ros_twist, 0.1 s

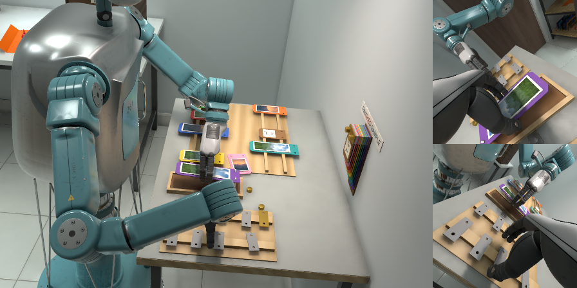R 395 -320 44, 0 2 -100, 2 100 2, 64, tips 15 7 125, 21 86 126, 4 86 125. L 366 -106 55, -1 0 -100, -1 100 0, 55, tips 15 -11 125, 21 -81 125, 4 -81 126. Base. Camera 390 -1080 808, 0 83 -56, 100 5 7

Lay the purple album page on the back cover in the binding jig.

right_twist: {linear: {x: -0.090, y: 0.001, z: -0.004}, angular: {x: 0.01, y: -0.02, z: -0.03}}
right_gripper: {position: 0.064}
right_thumb: {thumb_x: 0.000, thumb_y: 0.000, thumb_z: 0.000}
right_index: {index_x: 0.000, index_y: 0.000, index_z: 0.000}
right_middle: {middle_x: 0.000, middle_y: 0.000, middle_z: 0.000}
left_twist: {linear: {x: -0.001, y: -0.001, z: -0.047}, angular: {x: 0.00, y: 0.00, z: 0.00}}
left_gripper: {position: 0.040}
left_thumb: {thumb_x: 0.000, thumb_y: 0.000, thumb_z: 0.000}
left_index: {index_x: 0.000, index_y: 0.000, index_z: 0.000}
left_middle: {middle_x: 0.000, middle_y: 0.000, middle_z: 0.000}
cmd_vel: {linear: {x: 0.000, y: 0.000}, angular: {z: 0.00}}
